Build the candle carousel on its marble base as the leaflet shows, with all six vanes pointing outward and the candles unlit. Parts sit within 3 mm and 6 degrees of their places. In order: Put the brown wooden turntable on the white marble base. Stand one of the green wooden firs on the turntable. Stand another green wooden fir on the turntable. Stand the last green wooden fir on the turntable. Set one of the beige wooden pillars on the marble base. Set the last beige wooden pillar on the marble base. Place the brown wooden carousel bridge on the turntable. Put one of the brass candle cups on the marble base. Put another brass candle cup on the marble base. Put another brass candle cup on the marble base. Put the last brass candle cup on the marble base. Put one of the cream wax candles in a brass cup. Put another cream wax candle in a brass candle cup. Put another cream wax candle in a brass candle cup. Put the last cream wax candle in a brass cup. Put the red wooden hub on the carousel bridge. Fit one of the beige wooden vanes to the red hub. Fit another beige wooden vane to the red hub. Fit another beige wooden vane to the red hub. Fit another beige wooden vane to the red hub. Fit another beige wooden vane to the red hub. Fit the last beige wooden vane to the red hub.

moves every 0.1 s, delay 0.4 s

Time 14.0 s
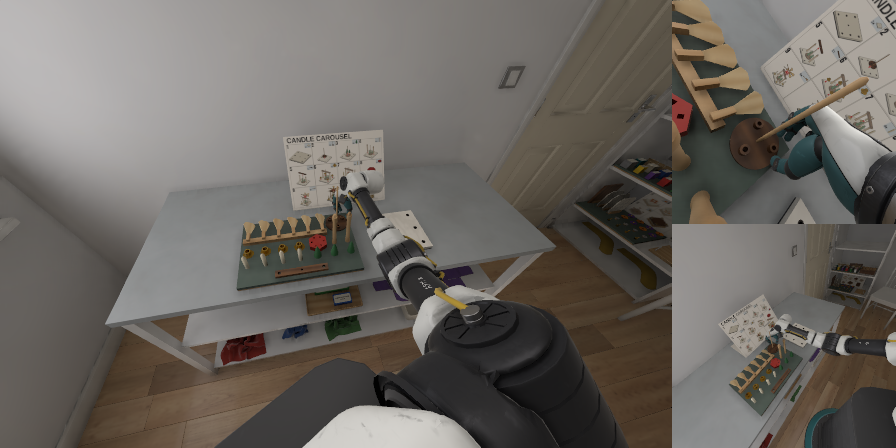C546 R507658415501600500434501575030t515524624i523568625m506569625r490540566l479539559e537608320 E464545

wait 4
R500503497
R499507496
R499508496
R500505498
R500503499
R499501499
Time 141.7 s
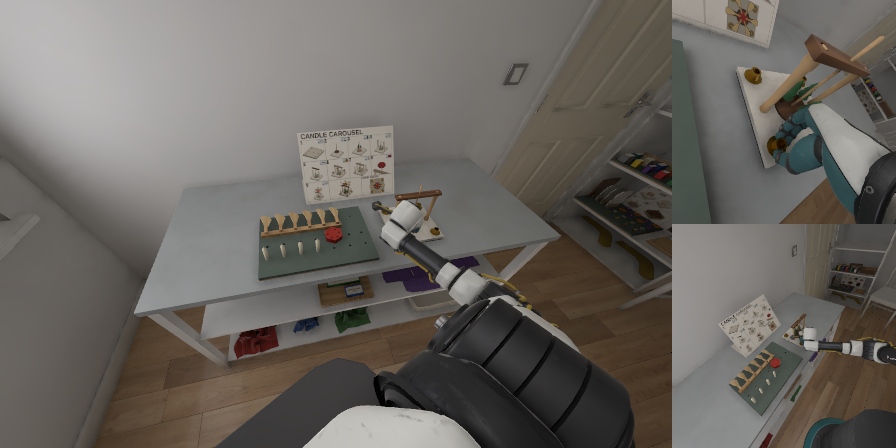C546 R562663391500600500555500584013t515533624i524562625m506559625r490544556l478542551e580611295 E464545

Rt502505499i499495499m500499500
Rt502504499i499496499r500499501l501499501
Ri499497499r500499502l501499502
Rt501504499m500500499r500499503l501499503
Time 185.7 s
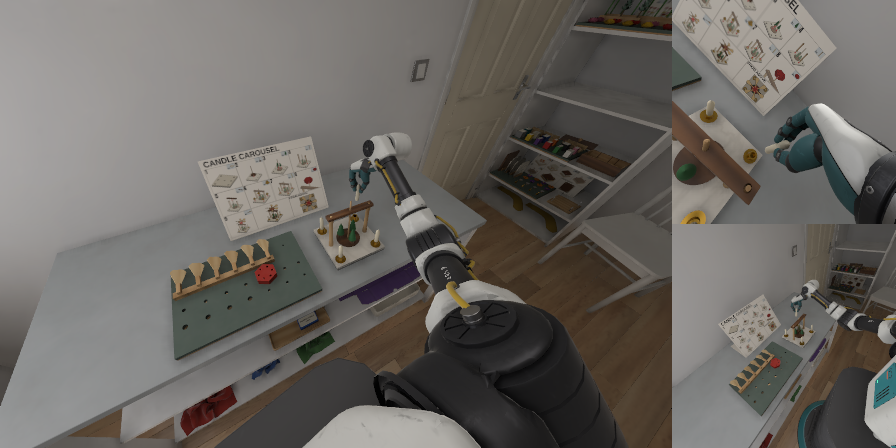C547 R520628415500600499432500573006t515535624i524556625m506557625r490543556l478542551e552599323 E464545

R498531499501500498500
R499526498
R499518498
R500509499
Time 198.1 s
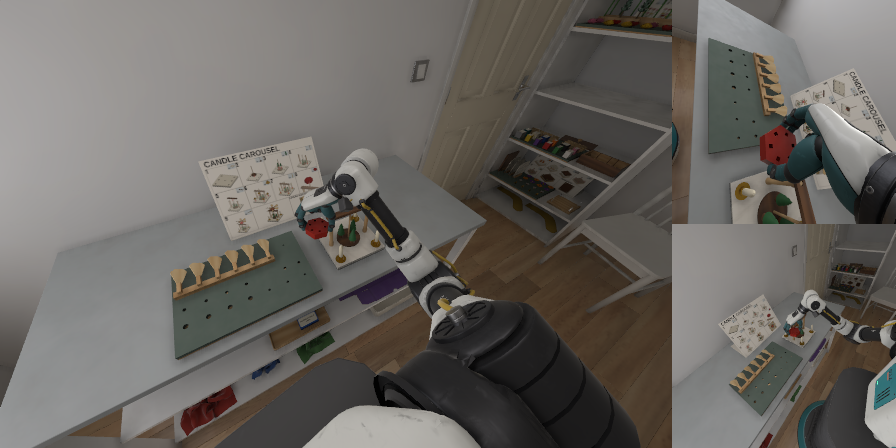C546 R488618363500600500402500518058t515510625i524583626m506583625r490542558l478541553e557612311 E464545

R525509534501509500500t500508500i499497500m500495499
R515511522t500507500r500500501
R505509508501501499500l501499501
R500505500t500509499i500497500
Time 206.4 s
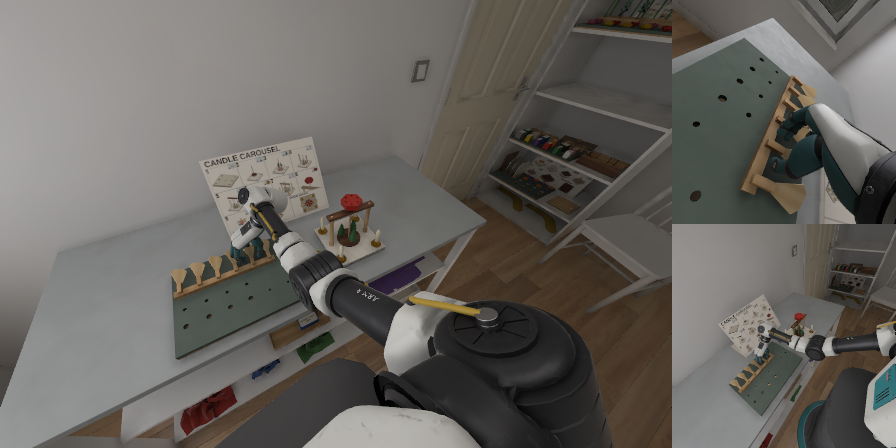C546 R429659361495600498412495454032t515521625i524569626m506569625r490540566l478539559e491604308 E464545

Rt500499500i500501500m500501500r500500501l501500500
R500498499i501498501m500497501r500500501l500500501
Ri501500502
Ri500496500
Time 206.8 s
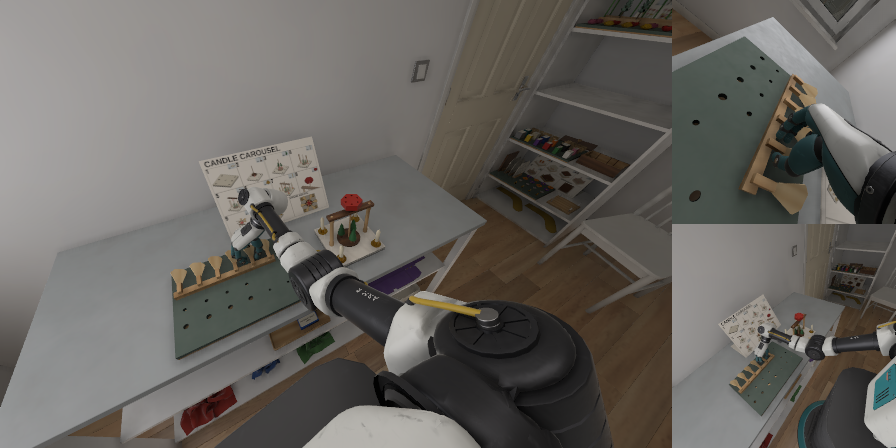C546 R429660361495600498412495453021t515529624i524564625m506565625r490540566l478539559e491604308 E464545

R501498499i500496500m500495501
Rt500509499i499495499m500497499r500500499l500500499
Rt500504500i500498500m500497500r499500500l501500500
Rt500504501
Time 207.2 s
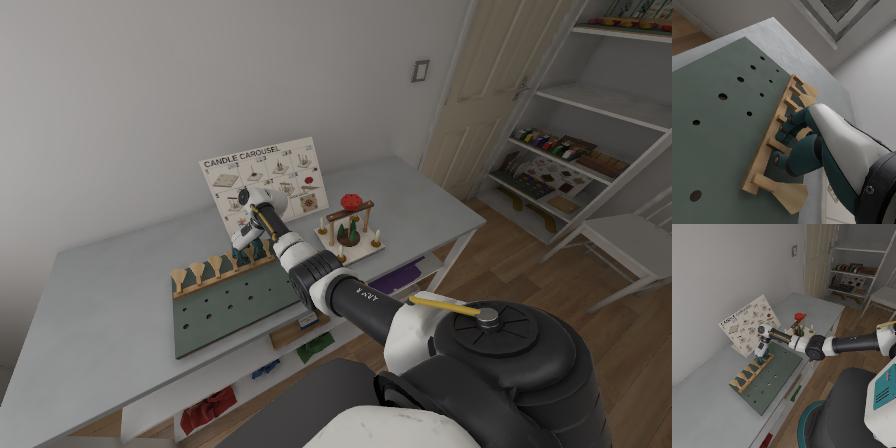C546 R429660361495600498412495453018t515529624i524561626m506562625r490540566l479539560e491604308 E464545

Rt500502499i500497499m500498499
Rt501514495i499492497m499493496r500501498l500500498
Rt502523491i497487495m499489494r501500497
R500498498l501500497
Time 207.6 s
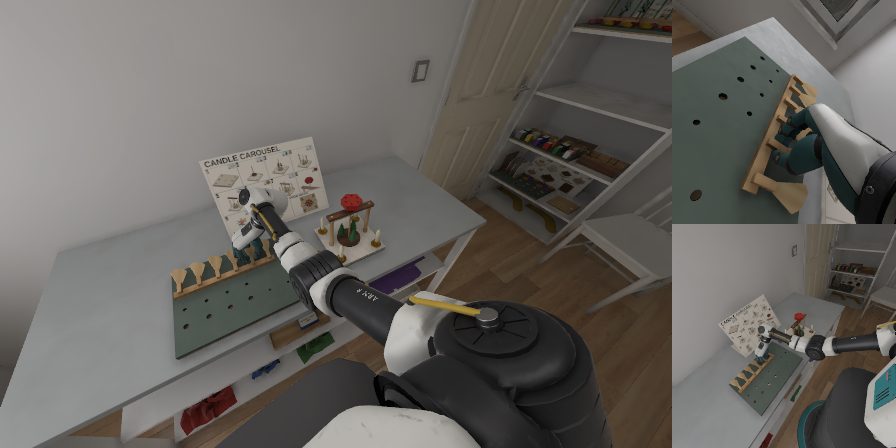C546 R430660361495600498412495453010t515533624i523558625m506558625r490540566l479539559e491604308 E464545

R500494499499500499500r500500497l501501497
R499489499497500498500r500500497
R499484500t503519493m500490496r500500497l500500498
R501479500t502518493i499490496m500491496r500500497l500500498
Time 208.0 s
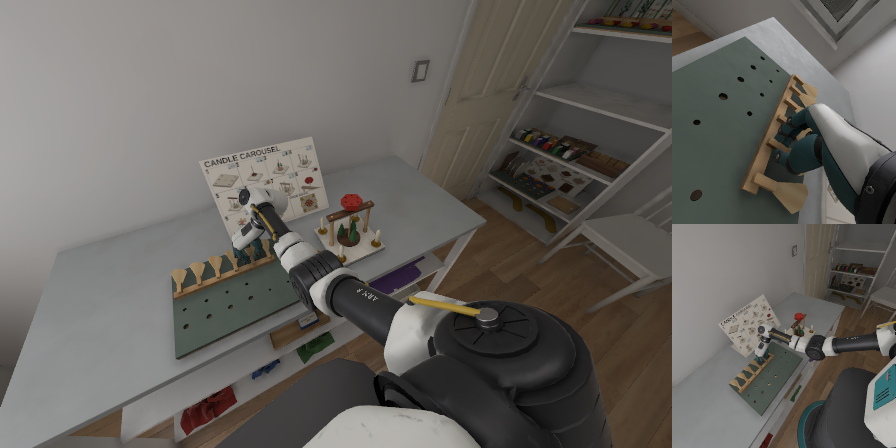C546 R430660361495600498412495453007t515534623i524556625m506556624r490540564l479539558e491604308 E464545

R507472501t502516494m499492496l500500498
R514462504t502515495i499491497m499493497r500501497l500501498
R525455509t502514495i499492497l500501498
R534454514500501500500i499493497m500494497
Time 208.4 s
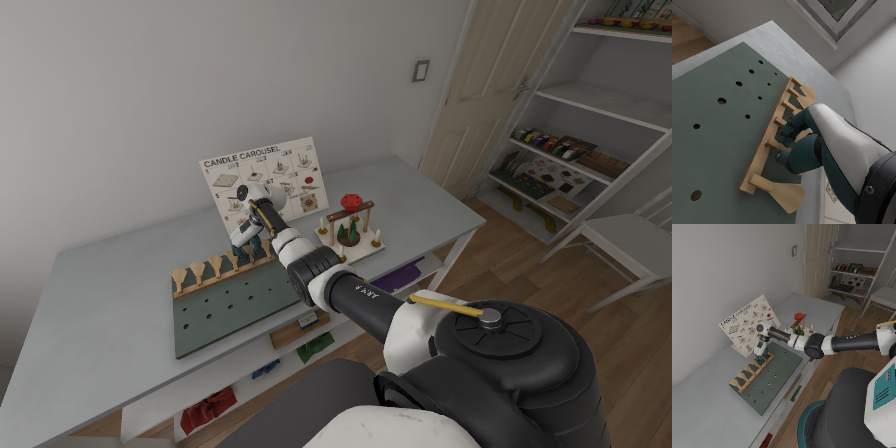C546 R430656361497600495412495454007t515534624i523556625m506556624r490540561l479540555e491602310 E464545

R543459518500509500500t501513496r499501499l500501499
R549464521501517501500t501512496m499494497l500501499
R550467521502523502500t501513496i498493498r499501499
R549466521502527502500
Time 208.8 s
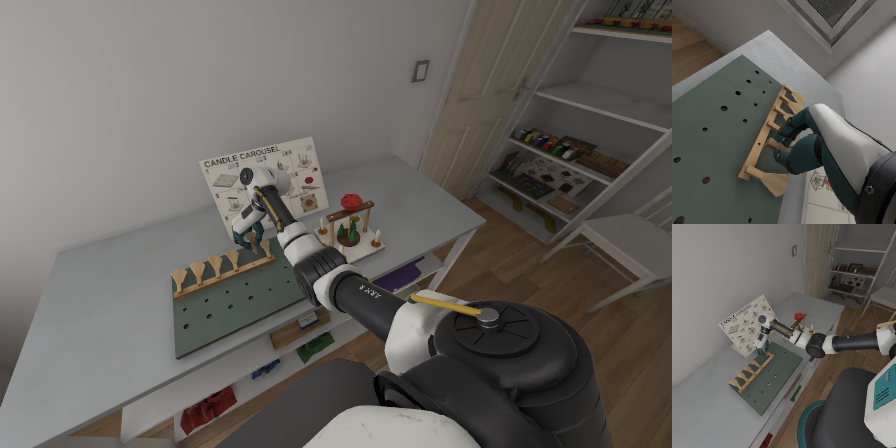C546 R436641364497600495411495454007t515534624i524556625m506556625r491541558l479540552e494604311 E464545

R549464521502525502500t502515495r500502499
R547463521502520501500
R546463521501511500500
R546465522t501514496
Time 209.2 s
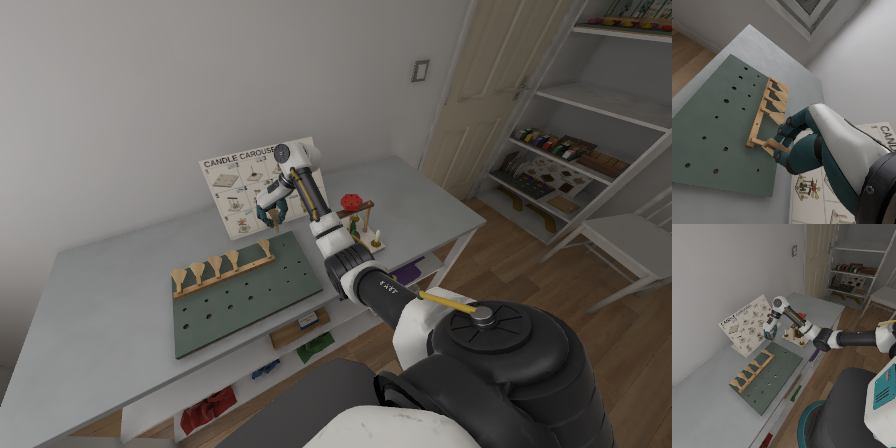C546 R453627372495600498405495469007t515534624i524556625m506556625r490542557l478542551e511608316 E464545

R549470524
R552479524500500500500
R554492524
R554504524t501512496m500495498
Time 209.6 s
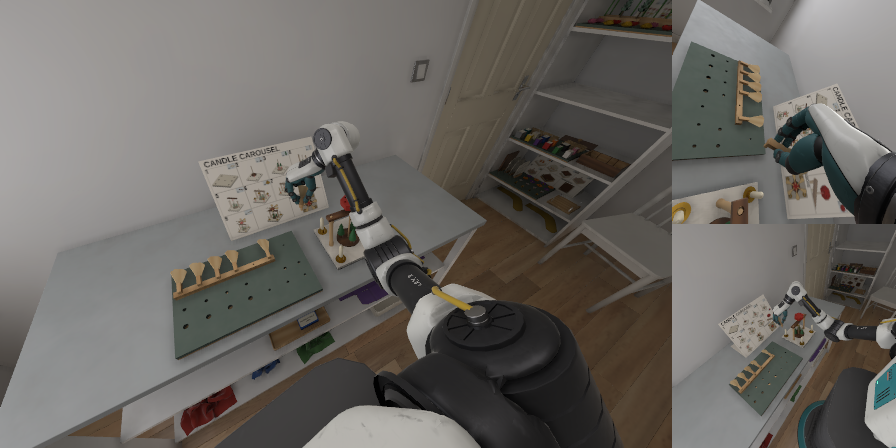C546 R476610383493600503400493503007t515534624i523556625m506556625r490543556l478542551e532605323 E464545

R543512519
R530515513t501511496
R515512506i499494498
R505508501
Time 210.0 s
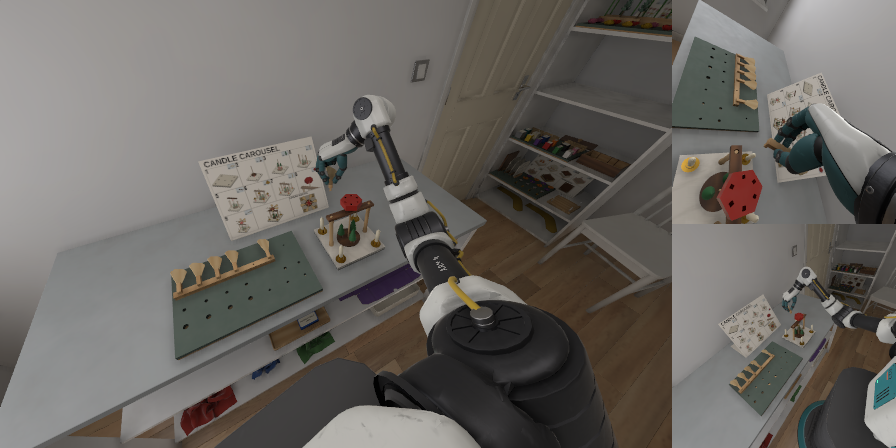C546 R495602392493600503400493503007t515534624i523556625m506556625r490543556l478542551e548593329 E464545

R500503498t502512496
R499501498t502513496i499493497
Rt502514496i498491497m499493497
hold
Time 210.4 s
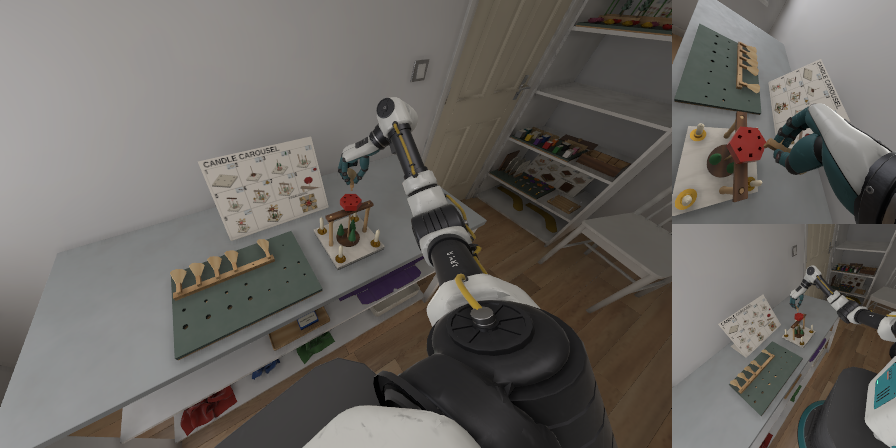C546 R512608401493600502400493503008t515534624i523556625m506556625r490543556l478542551e553590329 E464545

hold
hold
Rt502513496i499493497m500495498
hold
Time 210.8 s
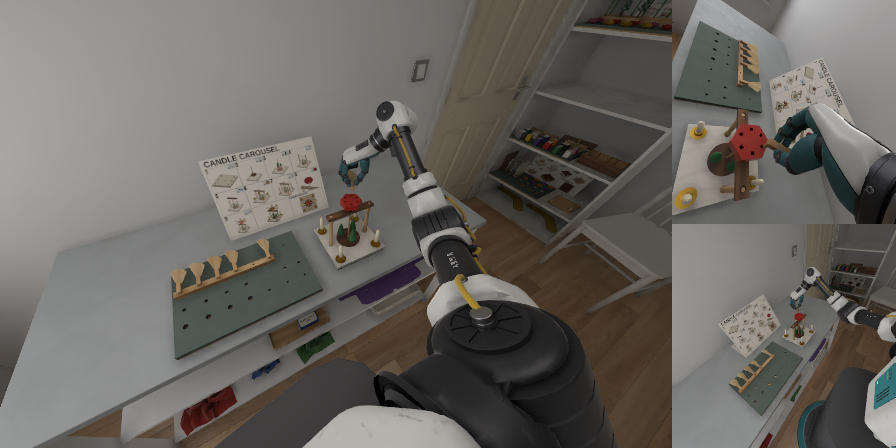C546 R512610401493600503400493503007t515534624i524556625m506556625r490543556l478542551e554590329 E464545

R500498498t501512496
Ri499494498m500495498
hold
hold
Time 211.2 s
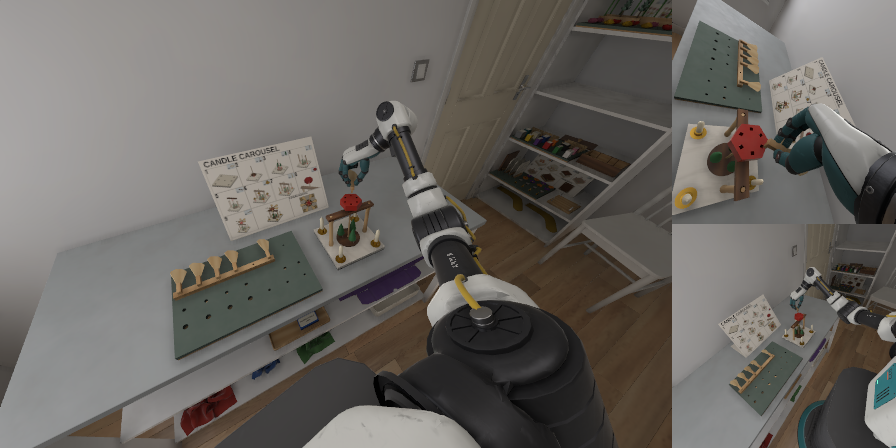C546 R512610401493600503400493503007t515533624i523555625m506556625r490543556l478542551e554590328 E464545

hold
hold
hold
R499502499499501501500
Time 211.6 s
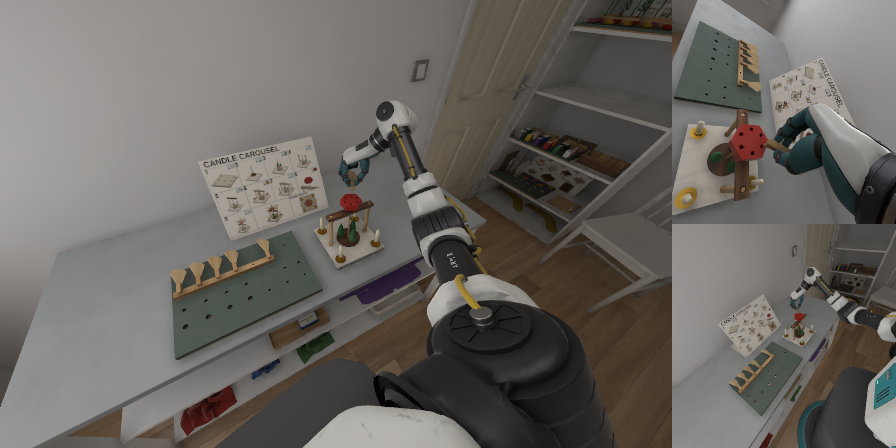C546 R512610401493600503400493503007t515533624i524555625m506556625r490543556l478542551e554590328 E464545

R498505499498501502500
R498507499499501502500
R499506498t502511497
R500506498
R500505498
hold
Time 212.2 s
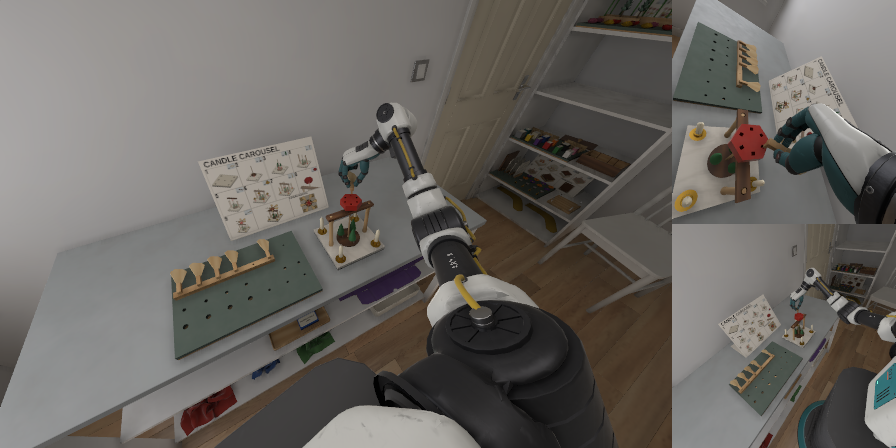C546 R512611401492600501400491504007t515533624i524556625m506556625r490543556l478542551e553590328 E464545

Rm500496498
Rt501511497
hold
hold
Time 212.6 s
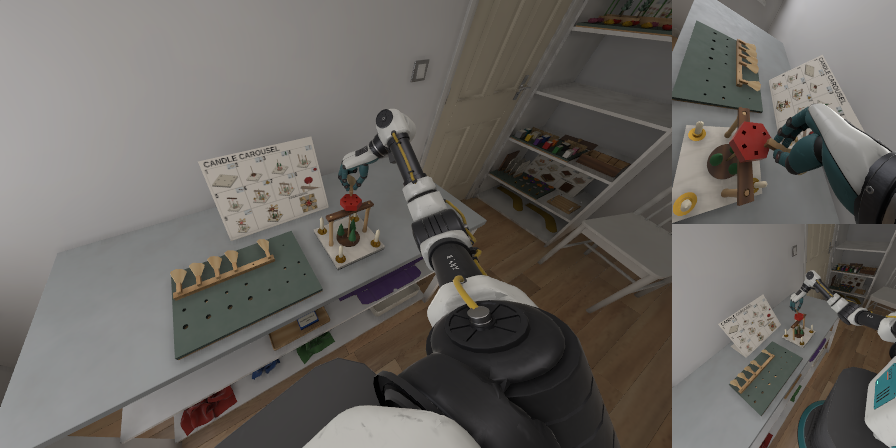C546 R512615401491600501401491505008t515533624i524556625m506556625r490543556l478542551e554592327 E464545

R500500498
R500501498
R500502498
R499502499t502510497
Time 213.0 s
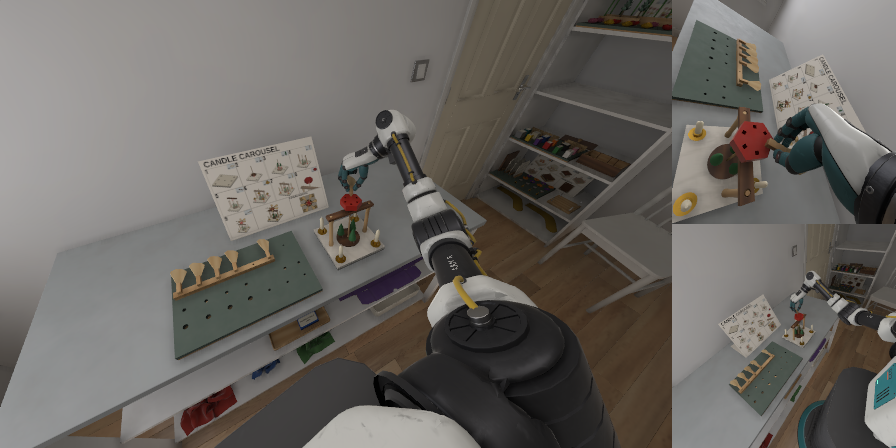C546 R512615401491600501401491505008t515533624i524555625m506556625r490543556l478542551e554592327 E464545

hold
hold
R500498498
hold
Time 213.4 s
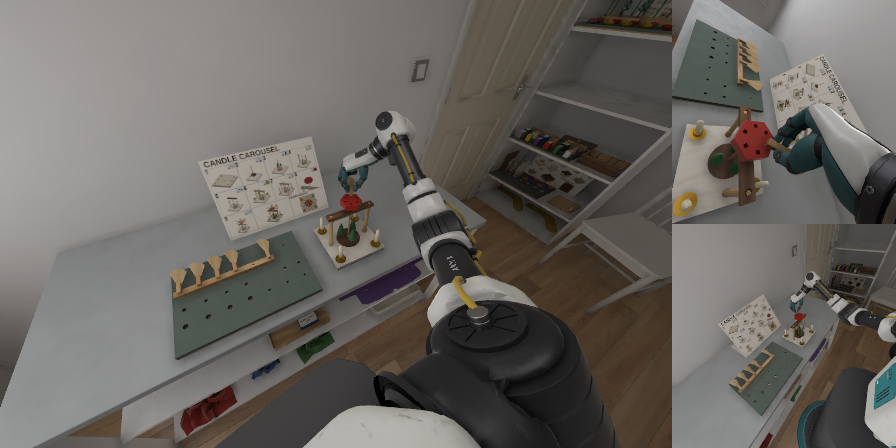C546 R512616401491600501401491505008t515533624i524555625m506556625r490543556l478542551e554592327 E464545

hold
hold
R500497498t501505499i499497499m500498499
R500496498t499500500i500499500m500499500
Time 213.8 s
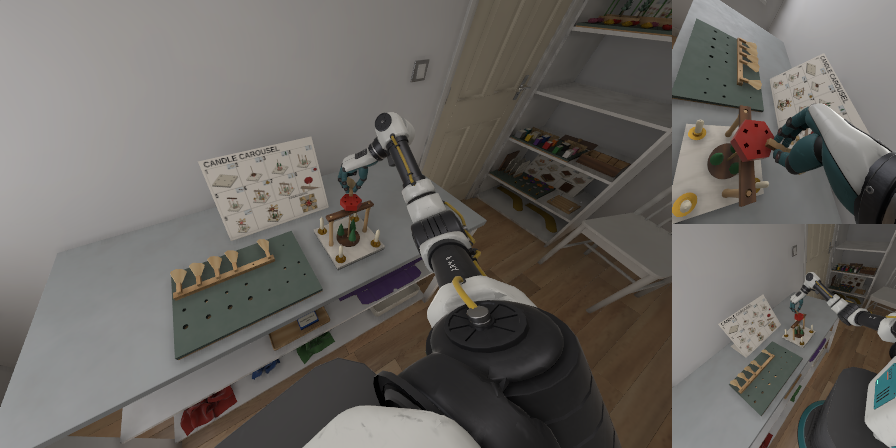C546 R512617401491600501401491505008t515533624i524555625m506556625r490543556l478542551e554592327 E464545

Rt500498500i500502500m500502500
R500496498t500496500i500504500m500504500
R500491498t500494500i501511500m500510500r500499502l500499501
R497484497i500509500m500508500r500498505l501497503
R487480493t500499500r500499504l500499504
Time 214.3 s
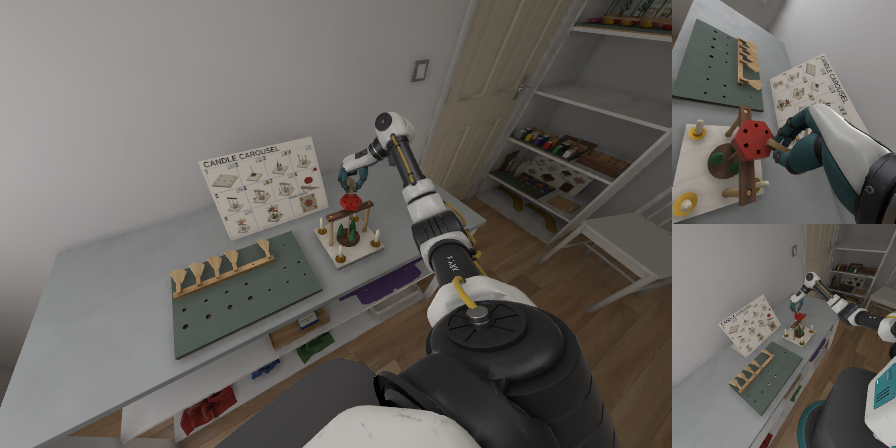C546 R512616401491600501401491505009t515532624i524556626m507556625r490543556l478542551e554592327 E464545

R475479487500498500500r500497504l500499503
R460481480500495500500r500498504l500501504
R449486475500493499500
R444499472500492499500
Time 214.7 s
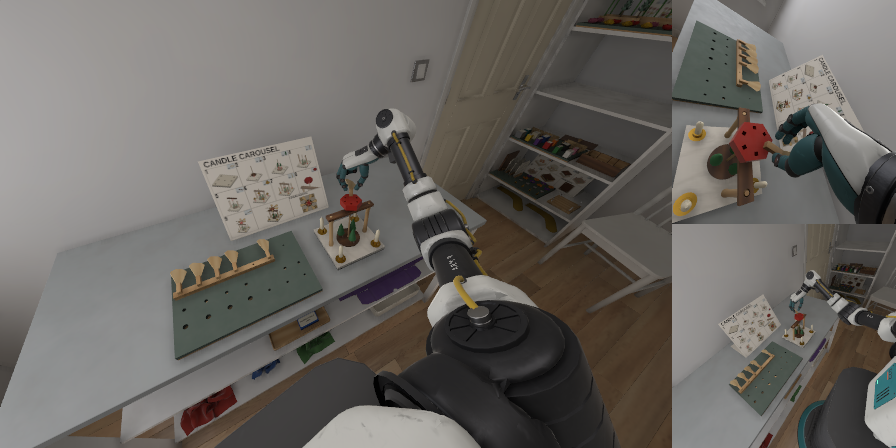C546 R511613401491600501401491505023t515527624i524565626m507565625r490542558l478540552e554591328 E464545

R446512473500491499500i500499500r500500502l500500502
R449525474499491499500
R453532476500491499500
R455537477500491500500r500501501l501499501
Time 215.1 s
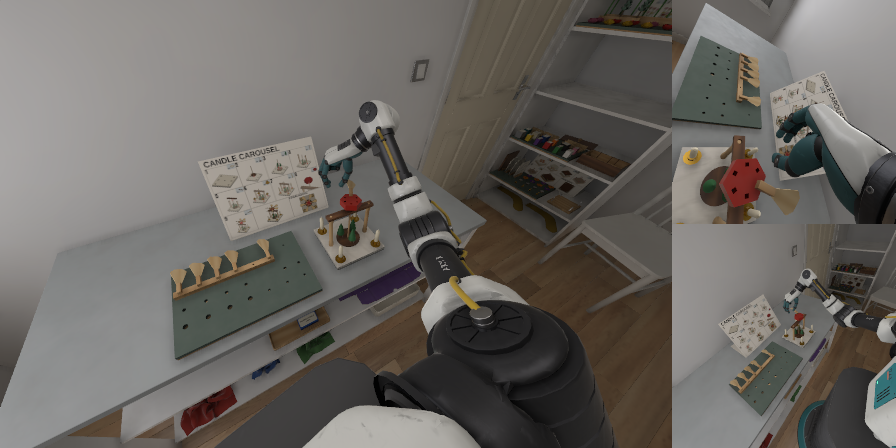C546 R496606393491600501400491498024t515527624i524566626m507566625r490540563l478540557e545594328 E464545

R456538477500491500500
R456539477500489499500
R457540478501488499500
R458541478501485499500
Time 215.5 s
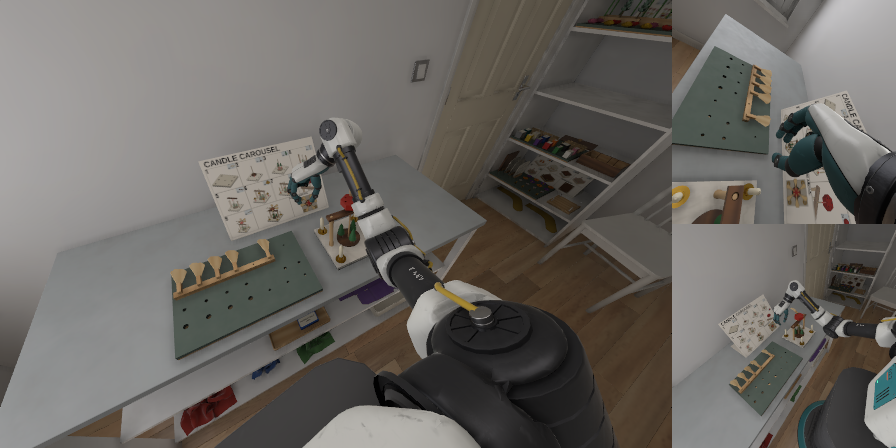C546 R476614384493600499401493487023t515528624i524566626m507566625r490540565l478540559e528603323 E464545

R461541480501483499500
R470540485501488499500
R482535491501494499500
R492523495
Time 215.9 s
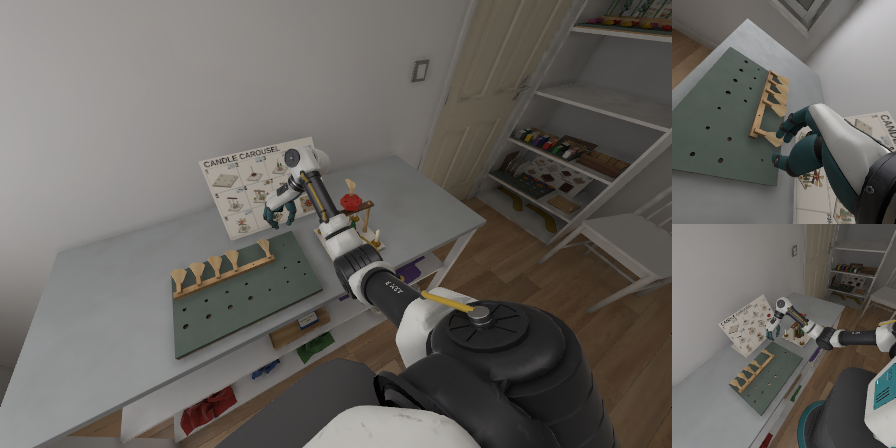C546 R455634373494600498405494470023t515528624i524565626m507566625r490540566l479539560e511609316 E464545

R498511498
R500503499
R500501499
hold
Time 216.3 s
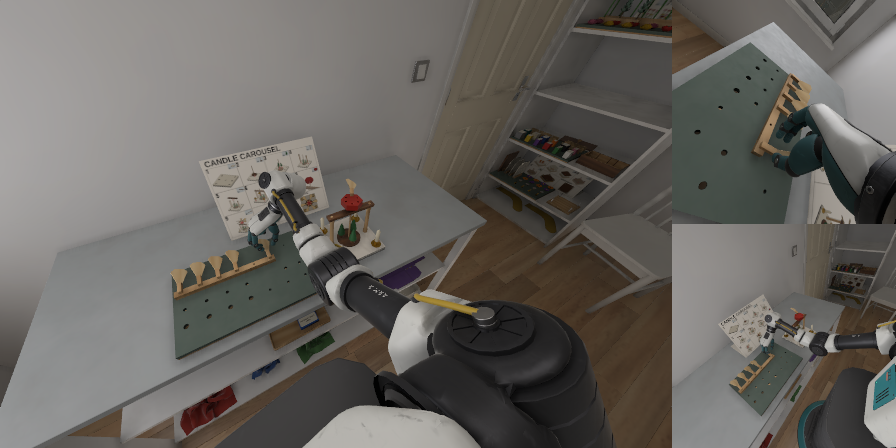C546 R443652367496600498412496453023t515528624i524565626m507566625r490540566l479539560e500606312 E464545

hold
hold
R500505498
R500511499
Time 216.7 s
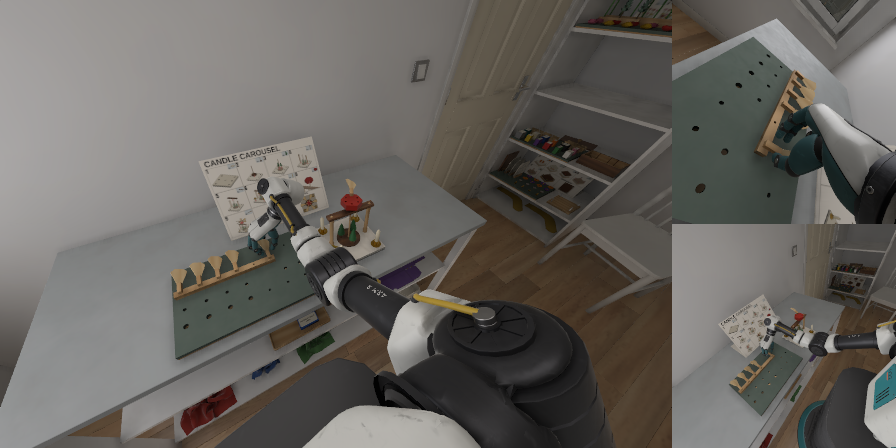C546 R442656367496600498412496453023t515528624i524565626m507566625r490540566l479539560e498606312 E464545

R500509499
R500503499
hold
hold
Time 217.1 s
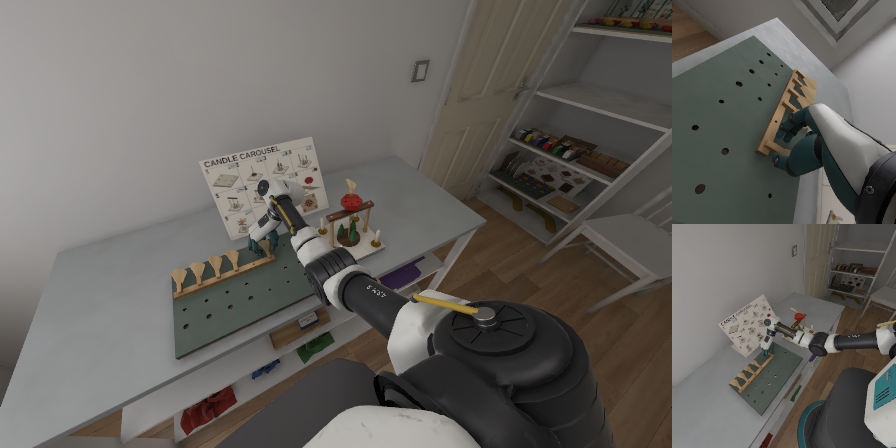C546 R442657367496600498412496453023t515528624i524565626m507566625r490540566l479539560e499606312 E464545

hold
Rt500505500i500495500m500495500
hold
Rt500505500i500494500m500495500
